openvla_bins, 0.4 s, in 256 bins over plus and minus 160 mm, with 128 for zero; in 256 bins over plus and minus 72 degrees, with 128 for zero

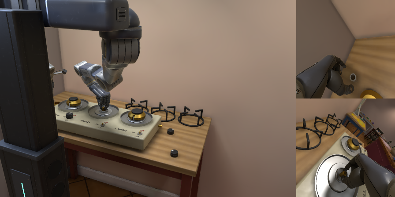R -246 46 1280, -4 93 37, 93 17 -32, 4, tips 13 33 124, 16 59 126, 7 45 62, -10 43 56, -22 42 51. L -649 -30 1550, -3 93 37, 49 34 -80, 39, tips 15 -9 124, 15 -84 126, 6 -44 74, -10 -40 66, -22 -40 59. Base. Camera 637, 3 -93 -37

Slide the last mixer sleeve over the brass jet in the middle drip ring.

128 126 127 129 127 127 0 123 114 134 125 143 134 128 128 128 128 128 128 128 128 128 128 128 128 128 128 128 104 128 128 128 128 128 128 128 128 128 128 128 128 128 128 128 128 128 128
